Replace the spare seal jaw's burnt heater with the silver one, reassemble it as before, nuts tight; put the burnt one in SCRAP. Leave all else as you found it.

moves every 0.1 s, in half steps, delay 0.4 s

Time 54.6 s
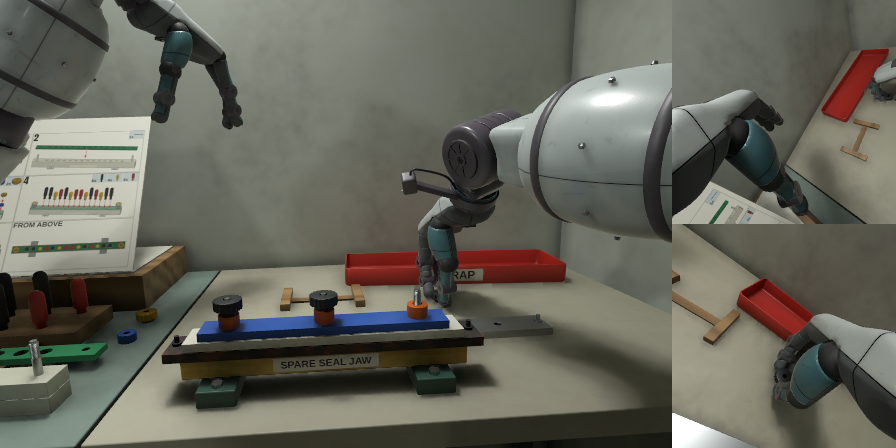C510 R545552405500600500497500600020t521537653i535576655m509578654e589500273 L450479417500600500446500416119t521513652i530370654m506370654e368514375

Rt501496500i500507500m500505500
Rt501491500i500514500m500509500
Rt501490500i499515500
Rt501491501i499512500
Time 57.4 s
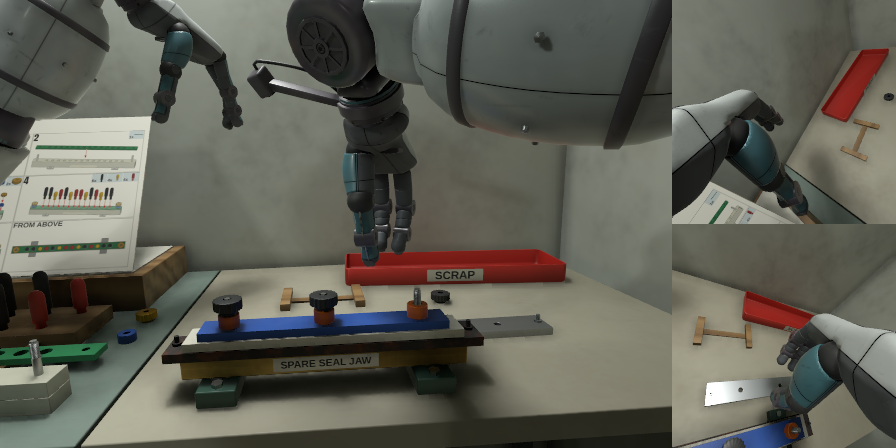C510 R515524370499600501551499586041t522527653i534589654m509589655e591492275 L450479417500600500446500416119t521513652i530370654m506370654e368514375

R471516465496516499500e480458535
R483534481496508499500e491468521
R493540493e499472510
R498536498498502500500e499480506
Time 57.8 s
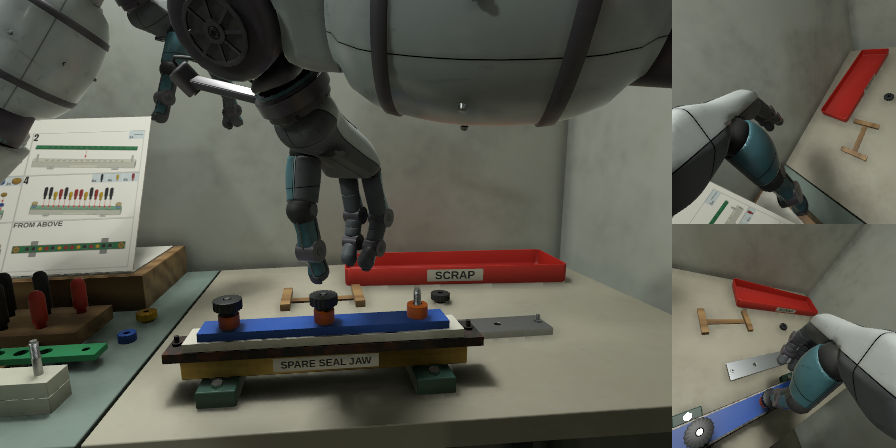C510 R502524355500600501570499572041t522527653i534589654m509589655e587483284 L450479417500600500446500416119t521513652i530370654m506370654e368514375

R500522500e502486502
R500510500
hold
hold
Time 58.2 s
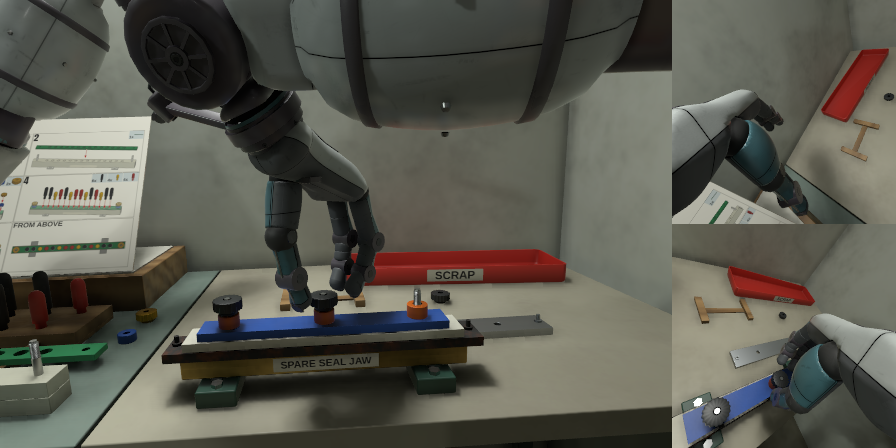C510 R499531352500600500574499567041t522527653i534589654m509589655e584476289 L450479417500600500446500416119t521513652i530370654m506370654e368514375

hold
Rt500504500i500497500m500496500
Rt500505500i500496500m500495500
Rt500505500i500496500m500494500
Rt500504500i500496500m500494500
Rt500504500i500496500m500494500
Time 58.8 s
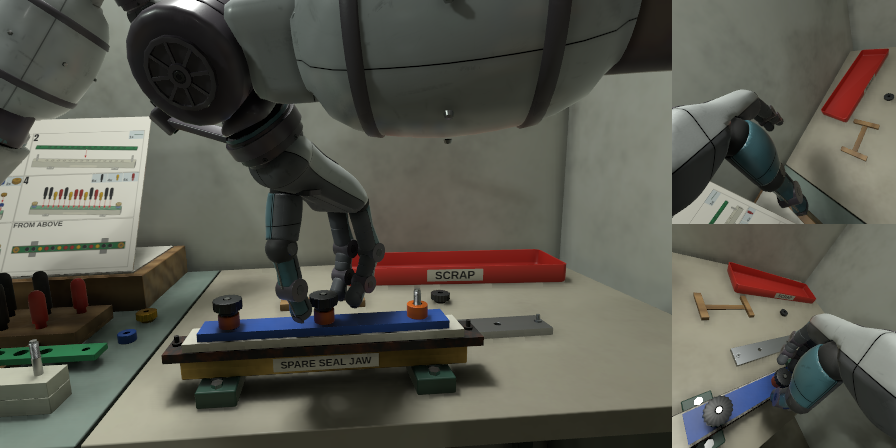C510 R499533352500600500574500567041t522527653i534589654m509589655e584474290 L450479417500600500446500416119t521514652i530370654m506370654e368514375

Rt500504500i500496500m500494500
Rt500499500i500496500m500494500
Ri500496501m500494500
Ri500496500m500499499
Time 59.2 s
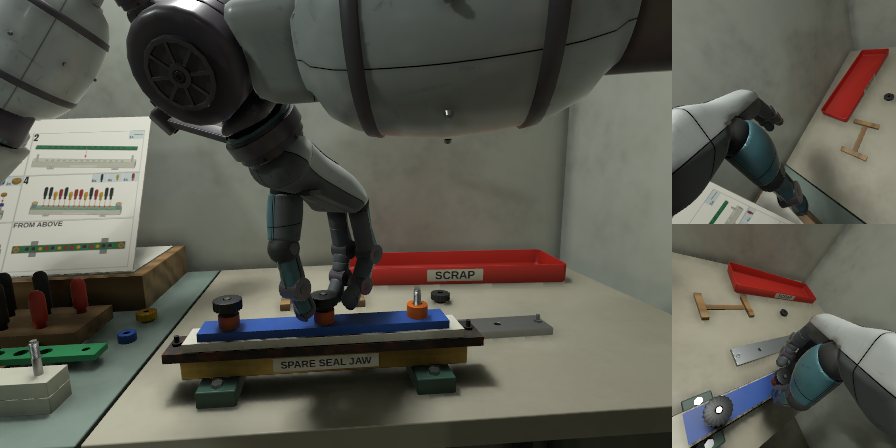C510 R499533352500600500574500567030t522533653i534584654m509582655e584474290 L450479417500600500446500416119t521513652i530370654m506370654e368514375

Ri500494500
Ri500493499
Rt500509498i499496498m500495498
Rt502525493i498489496m499488496
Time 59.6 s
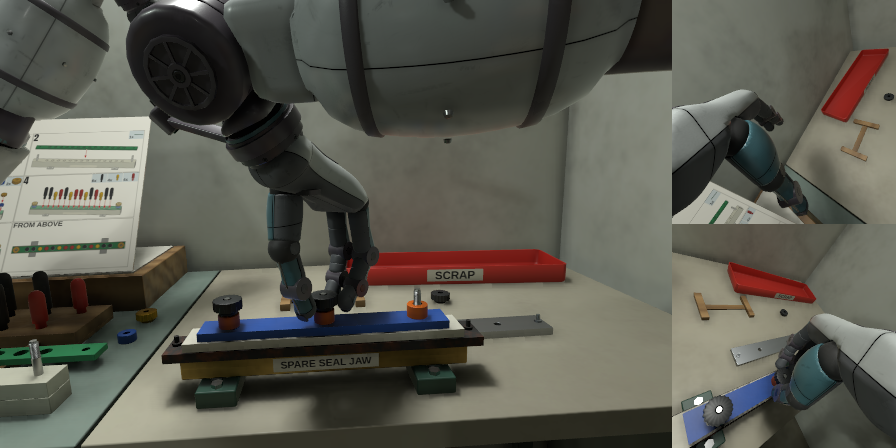C510 R499533352500600500574500567024t522533654i534579654m509576655e584474290 L450479417500600500446500416119t521513652i530370654m506370654e368514375

Rt504539486i497482493m499481492
R500500500500488500500t503533488i497484494m499484493e509478491
R500500500500470502500t503528491i497486495m499487494e522448477
R500500502500448502500t503530489i497485494m499486493e537444455
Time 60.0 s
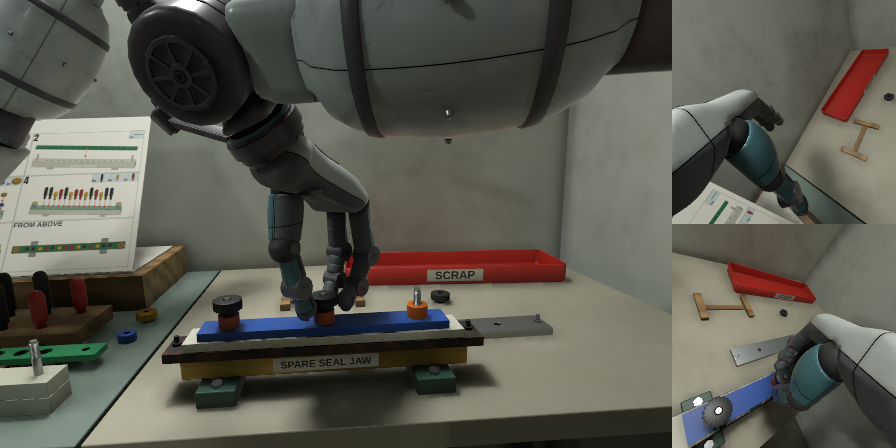C510 R499533352500600500574500567021t522534653i534575655m509575654e584474290 L450479417500600500446500416119t521514652i530370654m506370654e368514375

R500500500500430502500e547478430
R500500500500420502500t503532488i497484494m500485493
R500502502500418502500t504536486i497481493m500483492
R500502502500416502500t504539484i497479492m499481491
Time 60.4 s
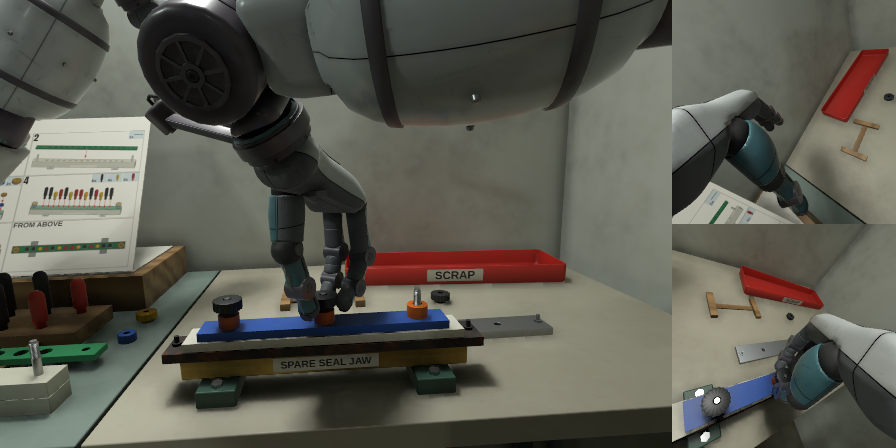C510 R499533352500600500564500577018t522536653i533575654m508574654e586469288 L450479417500600500446500416119t521513652i530370654m506370654e368514375

R498502502499416504500e538482425
R498502502499420504500t504540483
R500502500499424504500m500482491
R498504500498430502500
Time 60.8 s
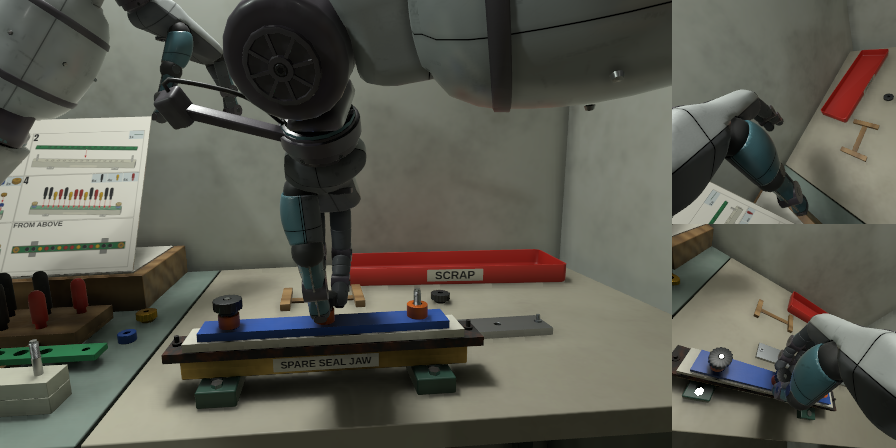C510 R499533352501600500520500598018t522536653i533575654m509574654e596465273 L450479417500600500446500416119t521513652i530370654m506370654e368514375

R498504502498438502500e505474491
R498504502498452502500
R498502500500474502500
hold
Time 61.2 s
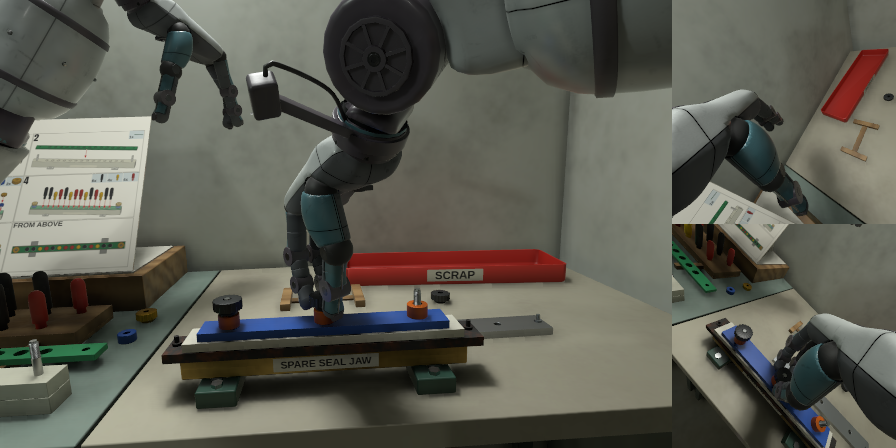C510 R499532352500600500456500590016t521537653i535575654m508572654e602461262 L450479417500600500446500416119t521513652i530370654m506370654e368514375

R498504500
hold
Rt502527491i496487495m499489495
R498504502498500500500t500506499i499497499m500497499
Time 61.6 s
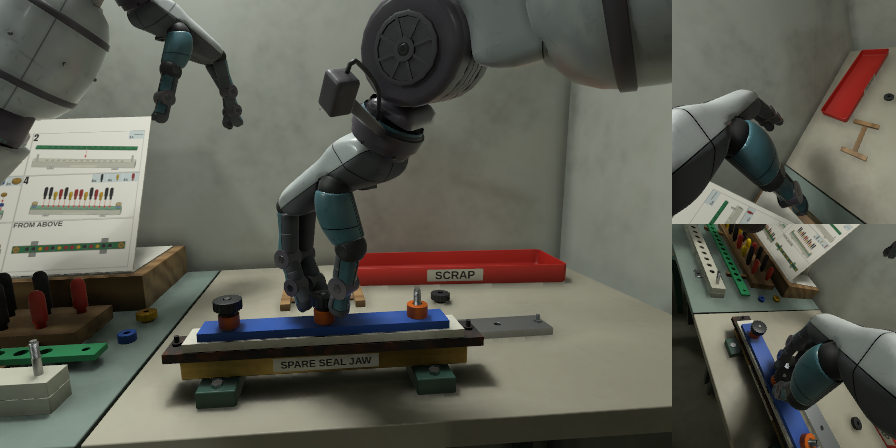C510 R499532353500600501433500574016t522536653i535575654m509572653e602457261 L450479417500600500446500416119t521513652i530370654m506370654e368514375

R495502503t500499500i500501500m500501500
R492500511
R489498517t500501499i500501500m500501500
R492500525500504500500t500503499i500502500m500502500
R495500532500508500500t500504499i500504500m500504500e490496523
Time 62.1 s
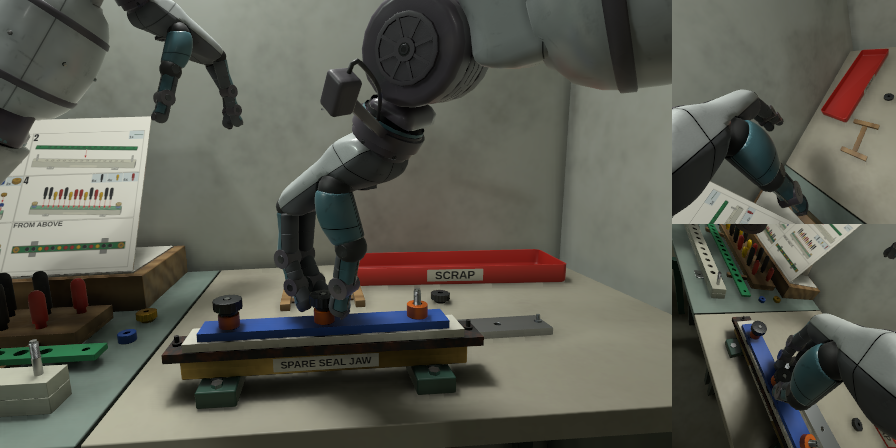C510 R499532353500600500433500574019t522534653i535575654m508572654e602457261 L450479417500600500446500416119t521513652i530370654m506370654e368514375

R495500532500510500500t500506498i500508500m500509500e488494525
R490500527500510500500t500508498i499508500m500511501
R485500522500510500500t502511498i499506500
R480500513500510500500t505512499
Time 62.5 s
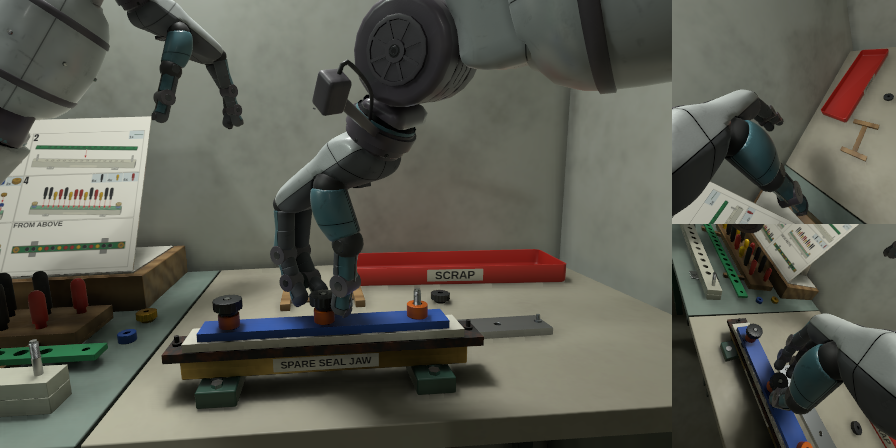C510 R498532356500600500434500575032t522523654i535577654m508574654e601457264 L450479416500600500446500416119t521514652i530370654m506370654e368514375

R475500502500510500500t508512499
R475500494500510500500t510510500m501501500
R476500484500510500500t513506500
R481502477500510500500t513500501
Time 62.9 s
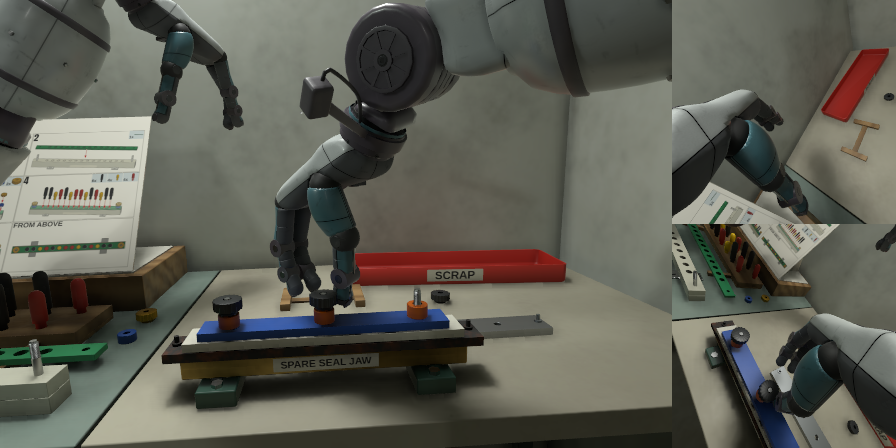C510 R497532361500600500438500578042t516523653i534585654m508585654e599457268 L450480417500600500446500416119t521513652i530370654m506370654e368514375

R494502473498512500500t511493502
R506504473498512500500t507488503
R517504478500510500500t503485504e509498479
R524504485500510500500t498483504
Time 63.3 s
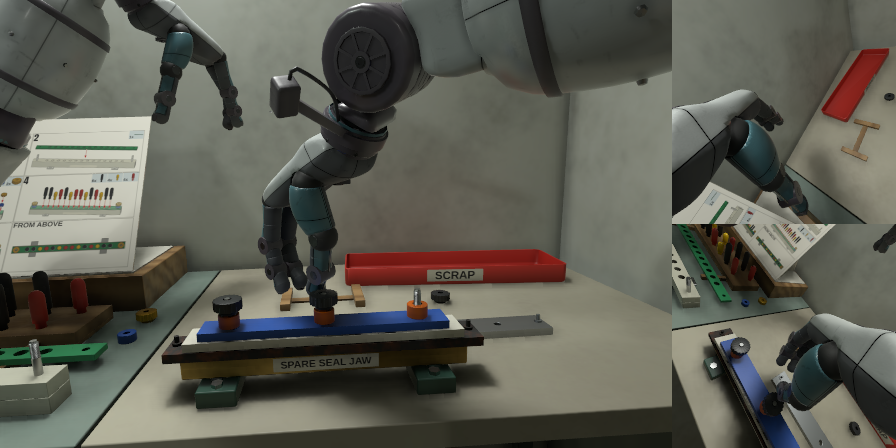C510 R493531362499600500442499581025t517540650i534586654m509586654e597457271 L450480417500600500446500416119t521513652i530370654m506370654e368514375

R529504494500510498500t494483503
R530504502500508498500t492487501
R528502512500508500500t491492500
R521502519500508500500t489498500
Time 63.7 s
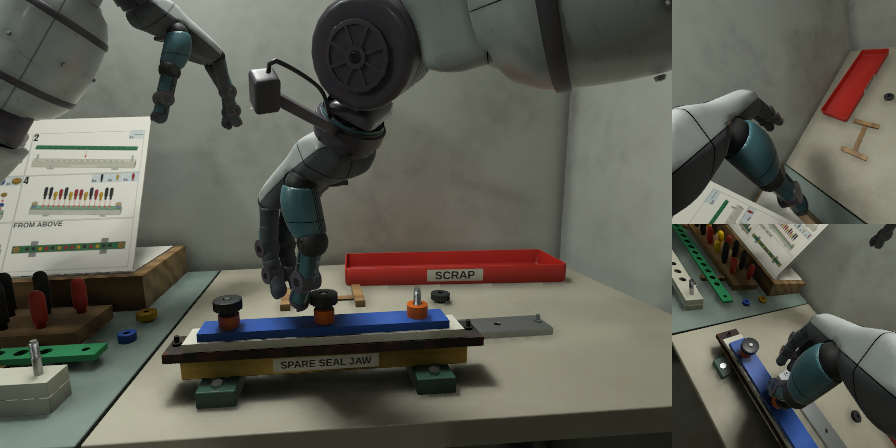C510 R493531356499600500448500585029t533536652i534586654m509586654e599457268 L450479417500600500446500416119t521513652i530370654m506370654e368514375

R511502524500510500500t488504499
R502500527500510498500t489508499
R492498525500508498500t493511498
R485498518500508500500t498513499
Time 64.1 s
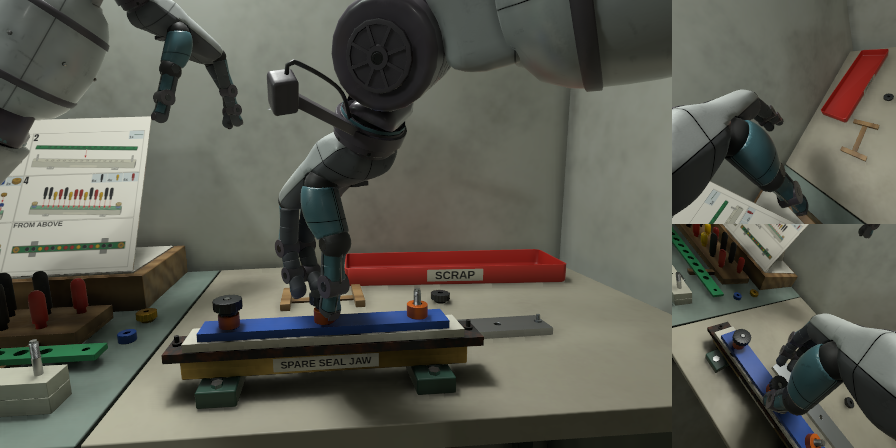C510 R497532356499600500452500588047t530519654i534586654m509586654e600458264 L450479417500600500446500416119t521513652i530370654m506370654e368514375

R480500511500510500500t503513499
R477498503500510500500t508513499
R477498492500510500500t512511500e489498519
R480500483500510500500t514506501
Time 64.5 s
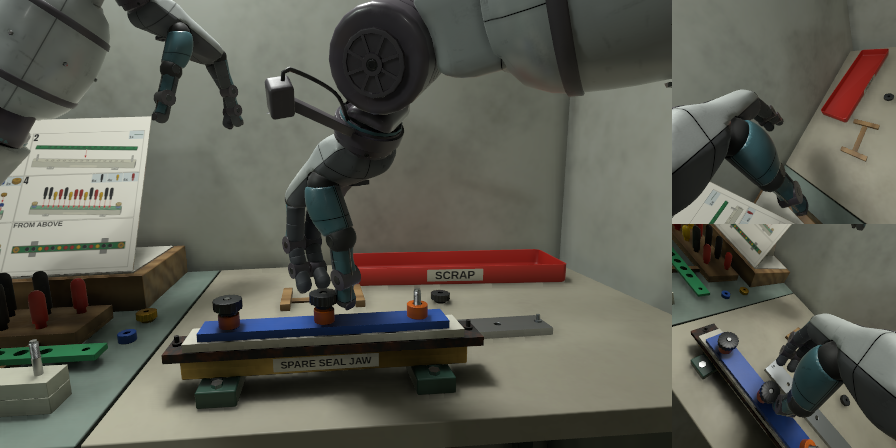C510 R498532361500600500458500591046t513520653i534586654m509586654e599458267 L450479417500600500446500416119t521513652i530370654m506370654e368514375

R485502476500512500500t515499502
R494504471500512500500t515491503
R506506473498512500500t512485504
R518506476498510500500t506480504
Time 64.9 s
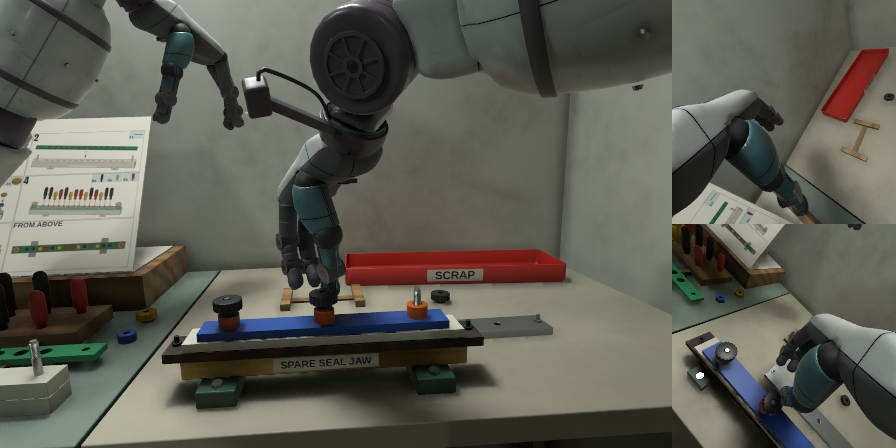C510 R495531362500600500463500593027t511539650i534586654m509586654e598459270 L450480417500600500446500416119t521513652i530370654m506370654e368514375

R526506486500510500500t499479504
R531504495500510500500t495480503
R529502506500510500500t494486501
R526502516500510498500t492494500
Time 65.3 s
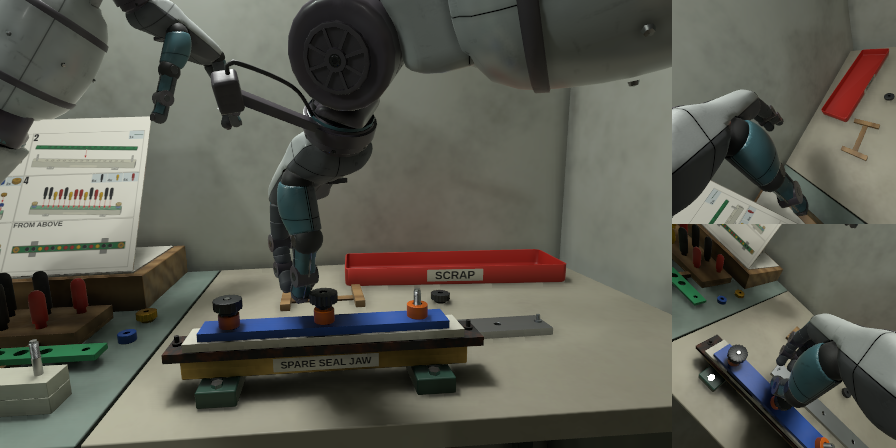C510 R493531358500600500468500595022t529544650i534586654m509586654e598459270 L449479417500600500446500416119t521513652i530370654m506370654e368514375

R517502521500510498500t491500500e499494504
R509500524500508500500t489506500
R500498524500508500500t489511499
R492500523500510500500t492517498
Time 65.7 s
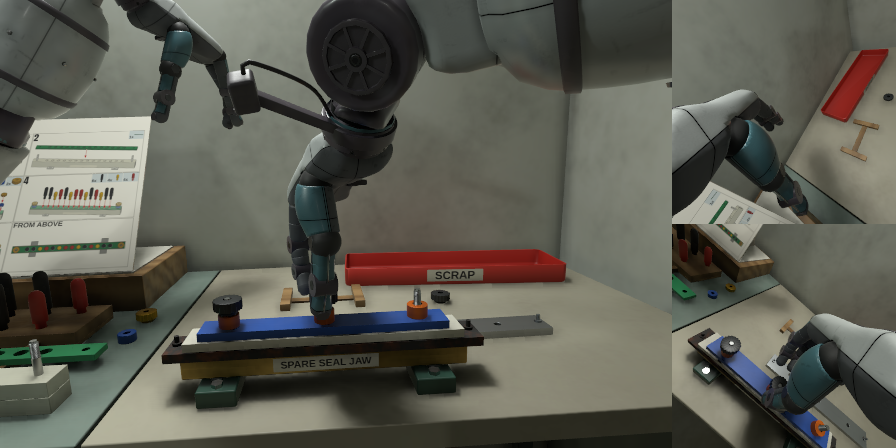C510 R498531356499600500474500597046t533519654i534586654m509586654e600460266 L450479416500600500446500416119t521514652i530370654m506370654e368514375

R485500518500510500500t498519498
R478500511500510500500t504519498
R476498500502510500500t511517499
R475498490502510500500t514512500
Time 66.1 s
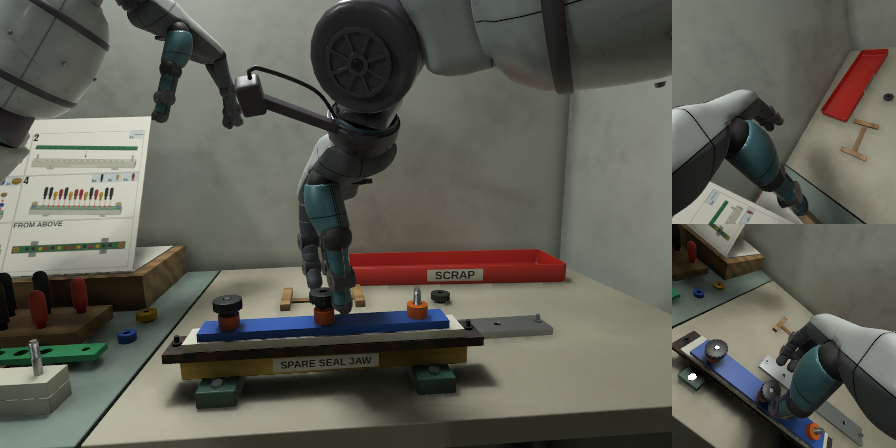C510 R500531361499600500480500598052t516514654i534586654m509586654e599459267 L450479416500600500446500416119t521513652i530370654m506370654e368514375

R479500481500512500500t515505501
R488502474500512498500t514495503
R500504472500512498500t512487504
R512506474500510500500t507482505e506498487
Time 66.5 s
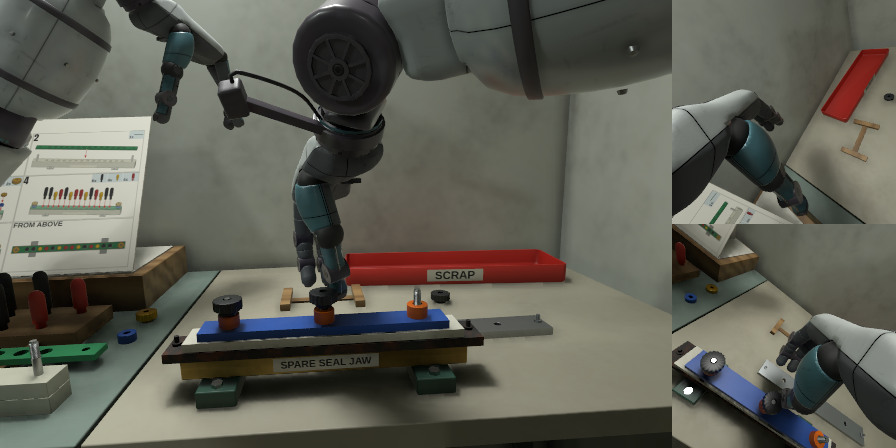C510 R498531363499600500485500599028t510537650i534586654m509586654e597460271 L450480417500600500446500416119t521513652i530370654m506370654e368514375

R521506481498510500500t501479505e509500483
R526504486500510500500t495479504e507500483
R520502485t493485502
R513504484t492493500
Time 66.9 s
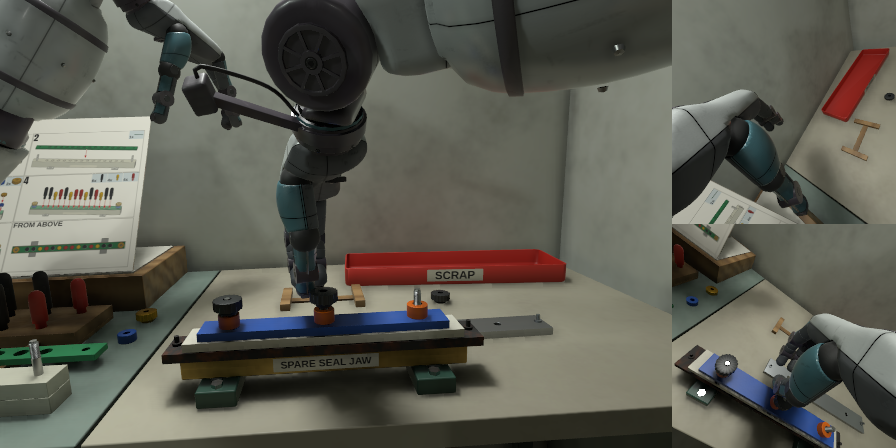C510 R495531358500600500491500600021t530545650i534586654m509586654e596461273 L449480417500600500446500416119t521513652i530370654m506370654e368514375

R502498484t492502499
R498498484t494508499
Rt496509499
hold
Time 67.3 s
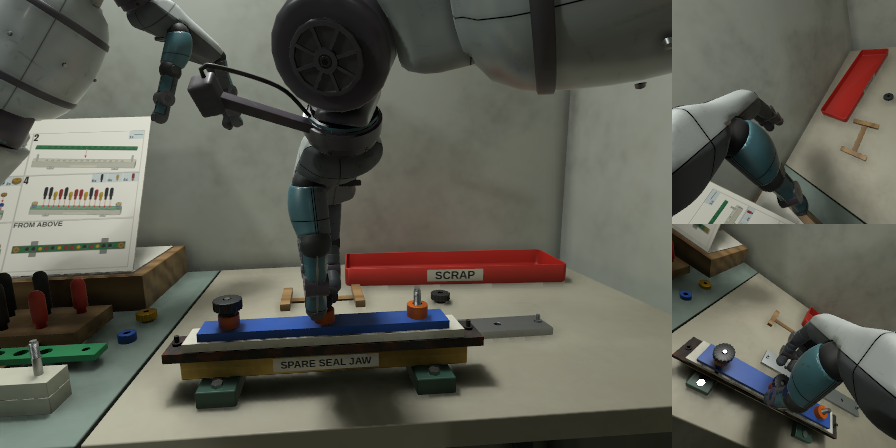C510 R499531355499600500496500600045t528521655i534586654m509586654e598461269 L450479417500600500446500416119t521513652i530370654m506370654e368514375

hold
Rm500499500
Rt500504500i500496500m500496500
Rt500505500m500495500
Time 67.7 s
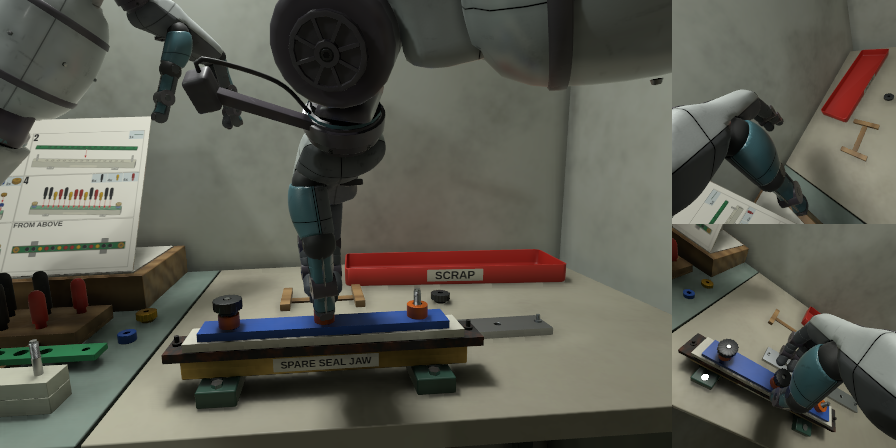C510 R499531352499600500496500600038t522528654i534586654m509586654e599461267 L450479417500600500446500416119t521513652i530370654m506370654e368514375

Rt500505500i500496500m500495500
Rt500505500i500496500m500495500
Rt500499500i500496500m500495500
Rt500499500i500495500m500495500
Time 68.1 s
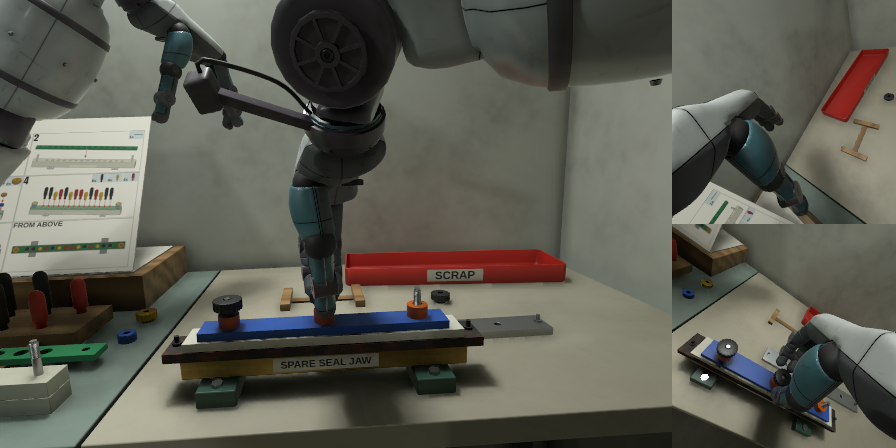C510 R499531352499600500496500600034t521530653i534585654m509585654e599461267 L450479417500600500446500416119t521513652i530370654m506370654e368514375

Ri500495500m500495500
R500500500i500495500m500499500
Ri499495500
Rt500507499i499499500m499497499
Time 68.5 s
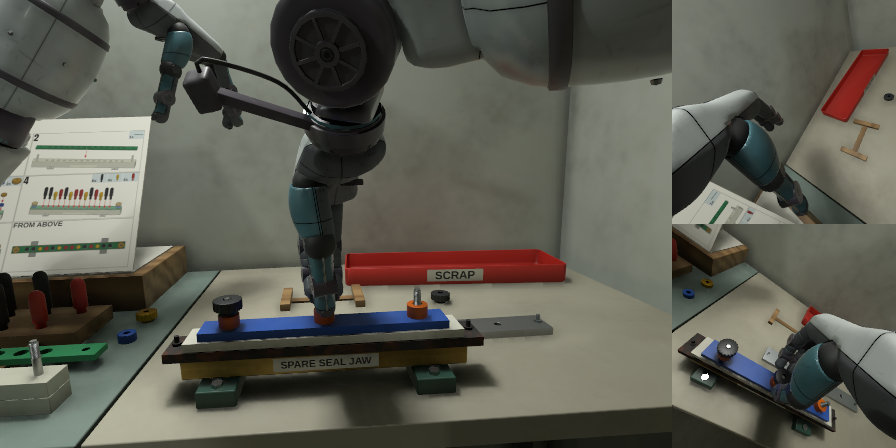C510 R499531352499600500496500600024t521533654i534579654m509578655e599461267 L450479417500600500446500416119t521513652i530370654m506370654e368514375

Rt501513497i499497498m499493497
Ri499496498m499494498
R500488500t501513497i499494498m500494498
R500470500
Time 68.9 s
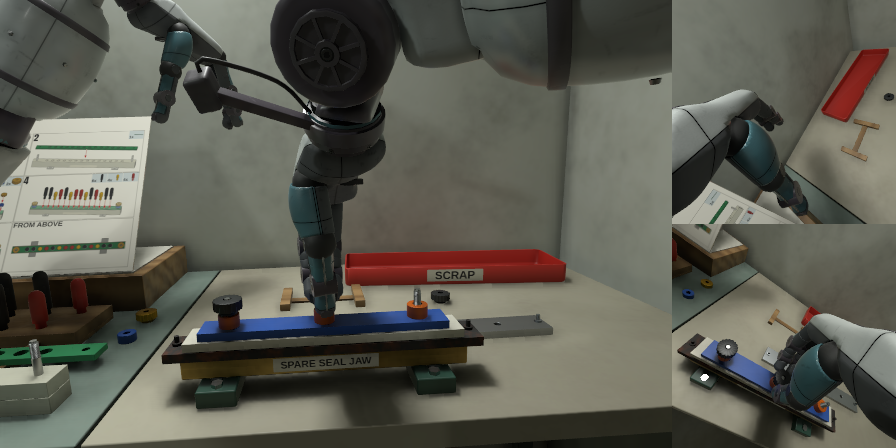C510 R499531352499600500496500600023t521532654i534575655m509576655e599461267 L450479417500600500446500416119t521513652i530370654m506370654e368514375

R493466507t501513497
R483474516i499493498m500493497
R463484531t501516496e474484549
R444492548t501517495i499492497m499492496e458488575
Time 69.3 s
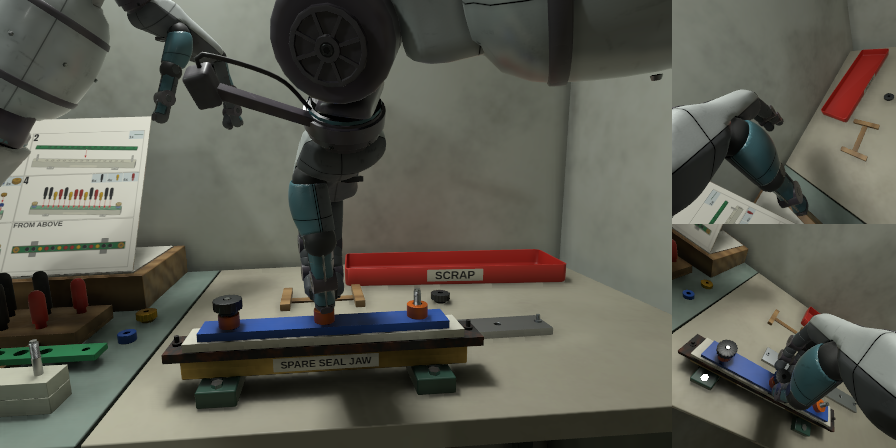C510 R499529352499600500496500600020t522535653i534576655m509575655e599461267 L450479417500600500446500416119t521513652i530370654m506370654e368514375

R428500560t501518495e444496593
R421504567i498492497e439504596
R421502569e436504591
R423510565e435510583
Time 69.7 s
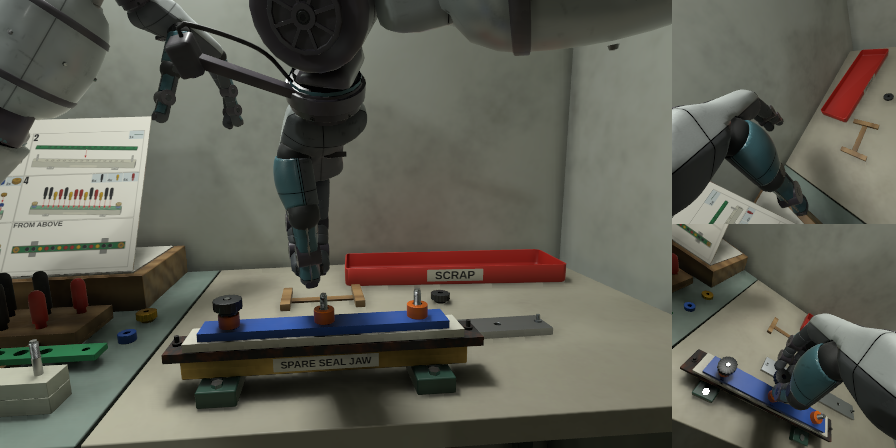C510 R495524355499600500496500600020t522535653i534575655m509575655e597457271 L450479417500600500446500416119t521513652i530370654m506370654e368514375

R435524553e443518566
R452544539e456530548
R472566524e473546528
R486580512e486554514
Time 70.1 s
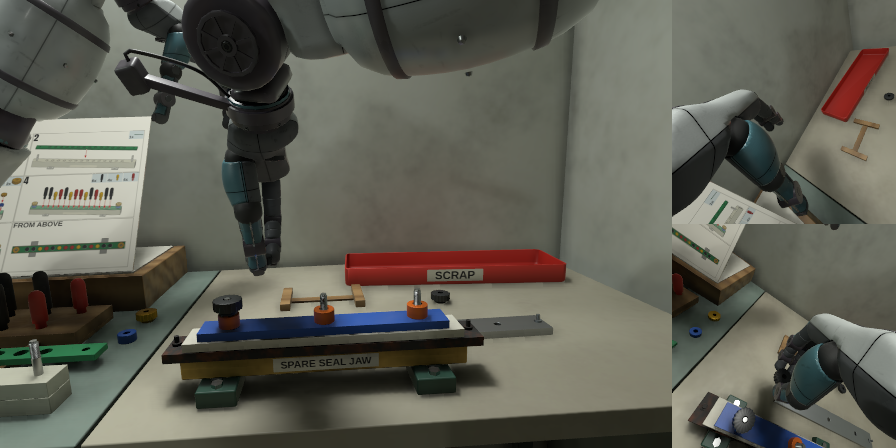C510 R477525370499600499496501600019t522535653i533576654m509575654e584457291 L450480417500600500446500416119t521513652i530370654m506370654e368514375

R495586503e491558505
R500582500e496552499
R500564498
R500544498
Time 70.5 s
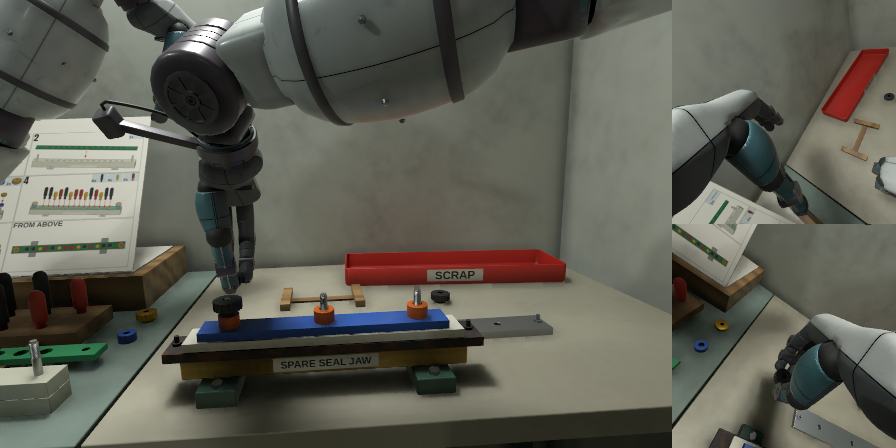C510 R468535378500600499496501600019t522535653i533576654m509575654e574462302 L450479417500600500446500416119t521513652i530370654m506370654e368514375

R500520500
R500508498t500517495m500492497
Rt501517496
hold
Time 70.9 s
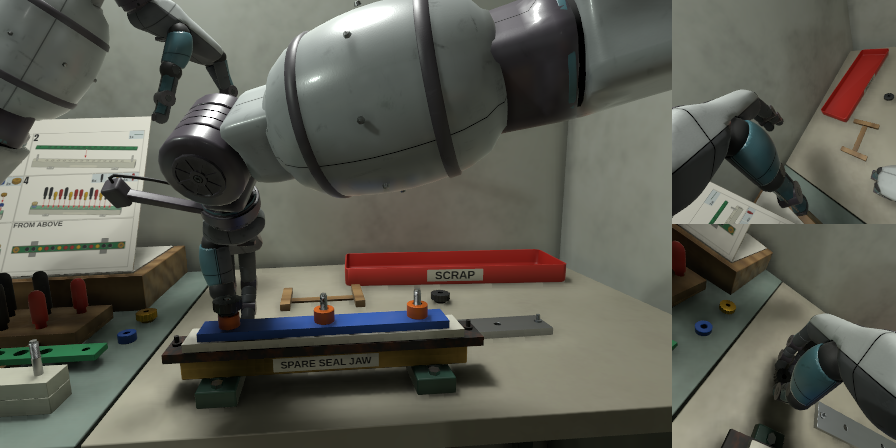C510 R468551378499600500496500600019t522535653i533576654m509575654e572473303 L450479417500600500446500416119t521513652i530370654m506370654e368514375

Rt502515496i499492498
Rt501507498i500497499m500496498
Rt500500499i499500500m499500500
Rt500499500i500501500m500501500
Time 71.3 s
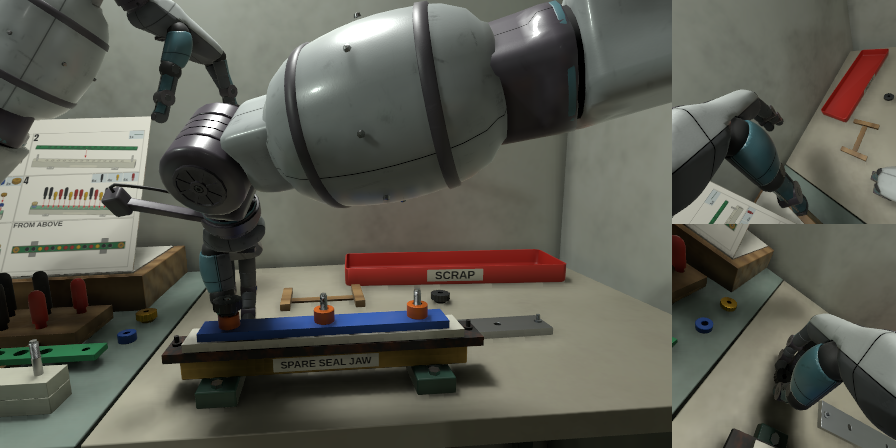C510 R468552378499600500496500600019t521536653i533576654m509575655e572475303 L450479417500600500446500416119t521513652i530370654m506370654e368514375

hold
Rt500499500i500501500m500501500
Rt500498500i500502500m500502500
Rt500494500i500508500m500507500
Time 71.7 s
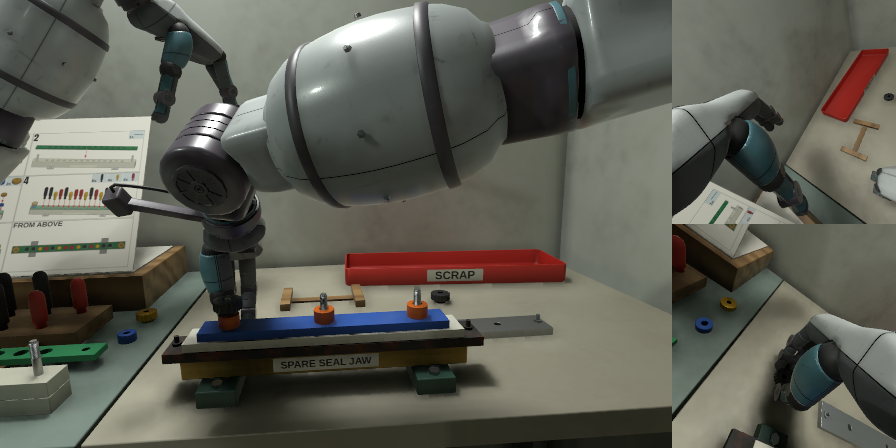C510 R468552378499600500496500600022t521534653i533577654m509576655e572475303 L450479417500600500446500416119t521513652i530370654m506370654e368514375

Rt500490501i500513500m500514500
Rt500489501i500513500m500514500
Rt500490501i500510500m500511500
Rt500492500i500502500m500502500
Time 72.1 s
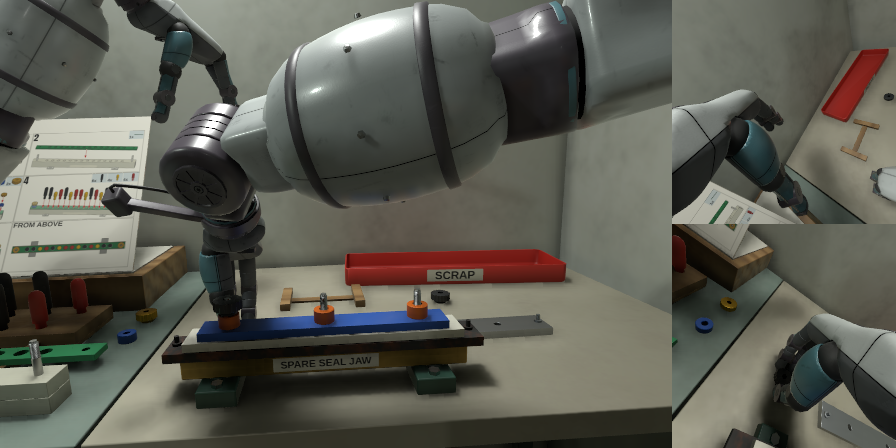C510 R468552378499600500496500600024t521534653i534578654m509578655e572475303 L450479417500600500446500416119t521513652i530370654m506370654e368514375

Rt500497500i500501500m500501500
Rt500502500i500496500m500496500
Rt500506500i500499500m500498500
R502490500t501513499i500496500m500496499
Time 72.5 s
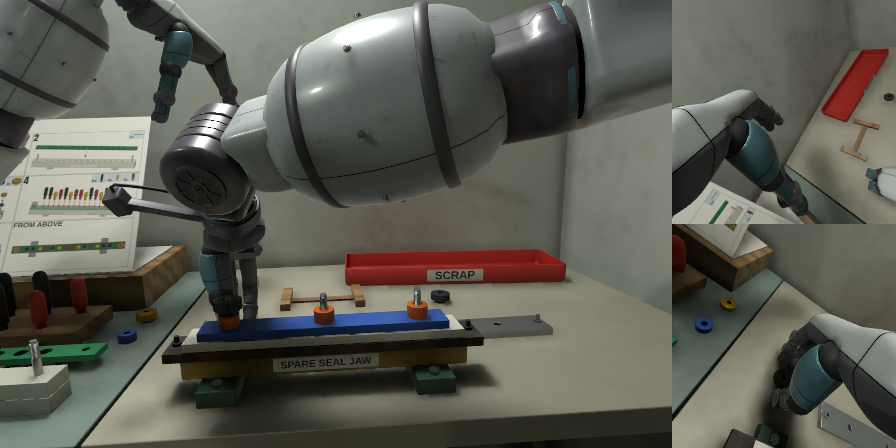C510 R468552378499600500496500600047t521525653i534593654m509593654e572475303 L450479417500600500446500416119t521513652i530370654m506370654e368514375

R502470500t501519497i499494499m500494498
R500442500t501517497i499492499m500493498e504460501
R500424500t499492501i500500501m500501501e502446502
R503414496500506500500i501503501e504442501
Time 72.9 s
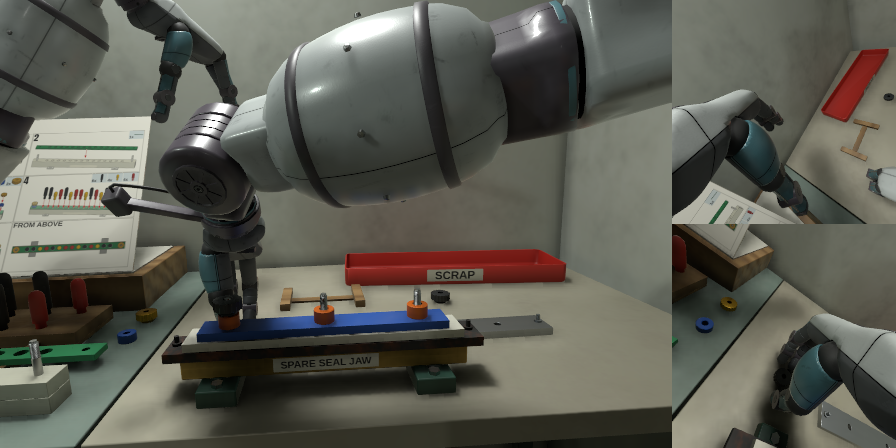C510 R468552378499600500496500600044t521526653i534590654m509590654e572475303 L450479417500600500446500416119t521514652i530370654m506370654e368514375

R504418486498512500500e502448500
R506430475500522500500e500458500
R507448467500530498500
R508470461500536498500
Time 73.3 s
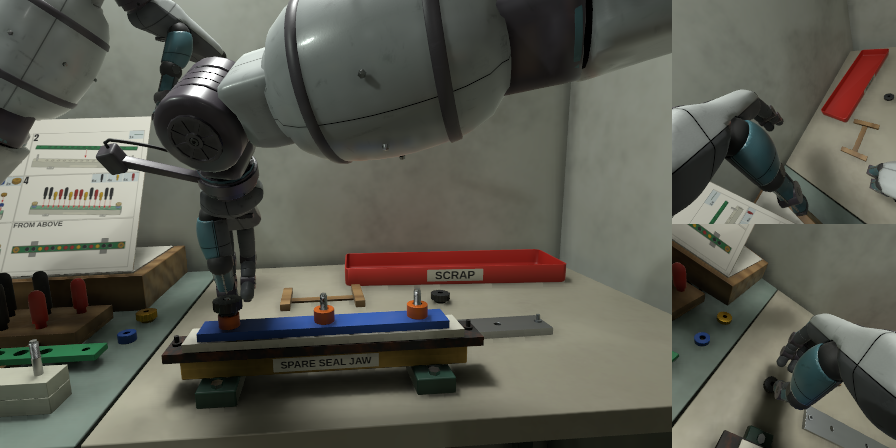C510 R468541378499600500496500600024t522540651i533584654m509585653e573468303 L450479417500600500446500416119t521513652i530370654m506370654e368514375

R508482461500536500500
R508490463500536500500e484494514
R508496461498536498500e481494517
R508500461498536498500e481500517
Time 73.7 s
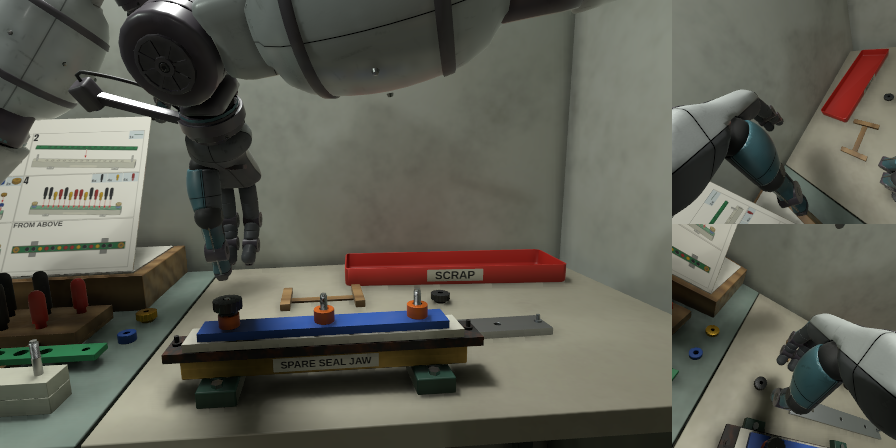C510 R469526372499600500514500599040t521528653i534588655m509588654e573459303 L450479417500600500446500416119t521513652i530370654m506370654e368514375

R506502460498536500500e479506517
R508502461498538500500e483508516
R508502461498536498500e481492517
R506504460498536498500e475472520
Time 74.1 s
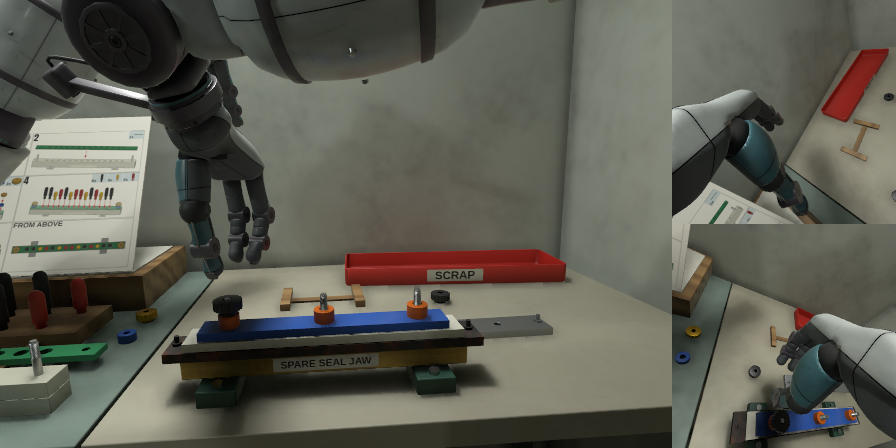C510 R471524364499600501539500592040t521528653i534588655m509588654e571458305 L450479417500600500446500416119t521513652i530370654m506370654e368514375

R506506462498534498500e473460520
R506520473498526498500e475458517
R502536484498516498500e478460515
R501540494e482468511
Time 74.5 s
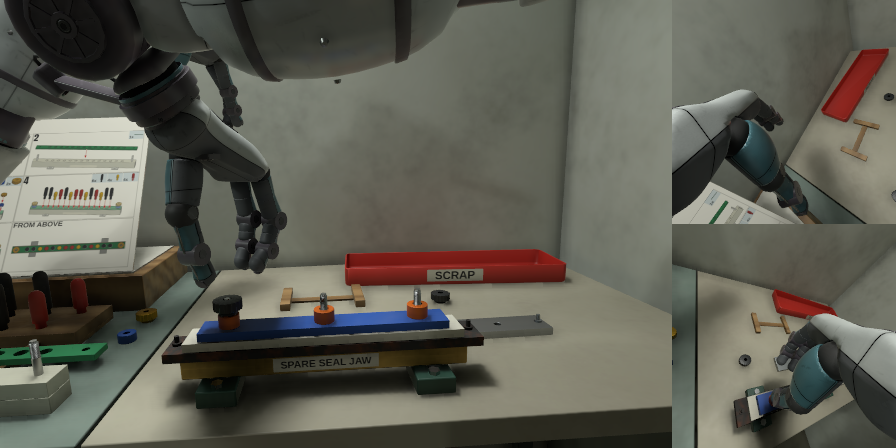C510 R473524357499600500559500580040t521528653i534588655m509588654e568459307 L450479417500600500446500416119t521513652i530370654m506370654e368514375

R501534496e487480508
R500522498500500500500e491492505
Re498496502
hold
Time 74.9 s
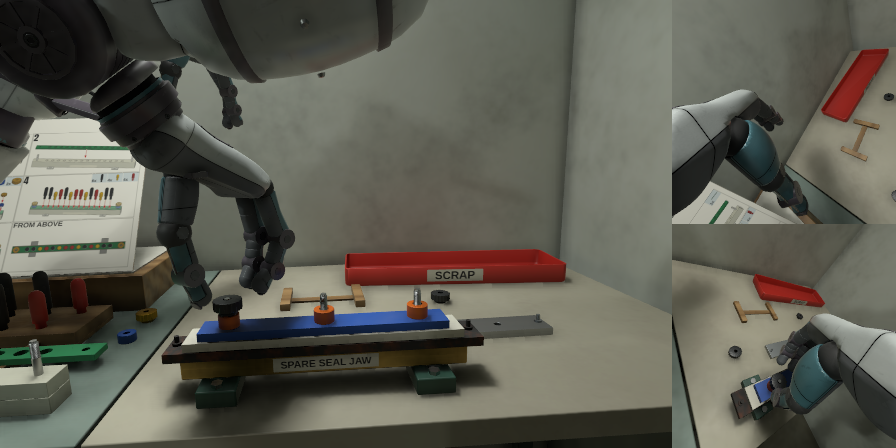C510 R474529351500600500574500567040t521528653i534588655m509588654e563451311 L450479417500600500446500416119t521513652i530370654m506370654e368514375

hold
hold
hold
Rt500503500i500497500m500498500
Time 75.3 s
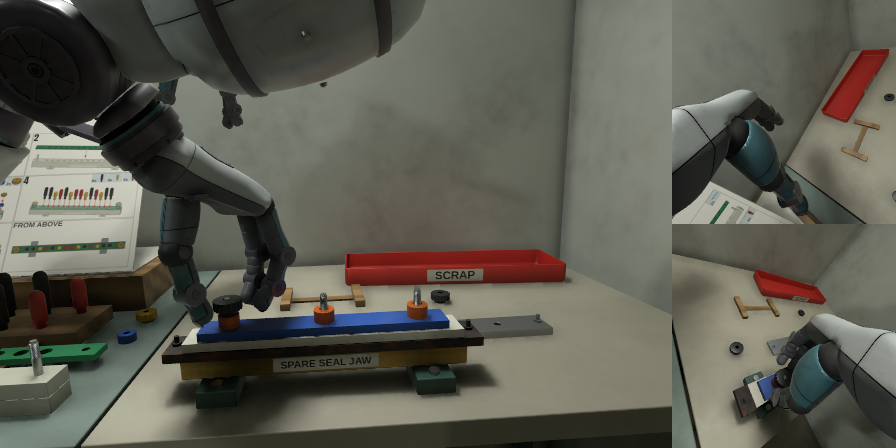C510 R474533351500600500574500567040t521528653i534588655m509588654e561448312 L450479417500600500446500416119t521514652i530370654m506370654e368514375

Rt500505500i500495500m500495500
Rt500505500i500495500
Rt500504500i500495500m500495500
Rt500504500i500495500m500495500
Rt500499500i500495500m500495500
Ri500495500m500495500
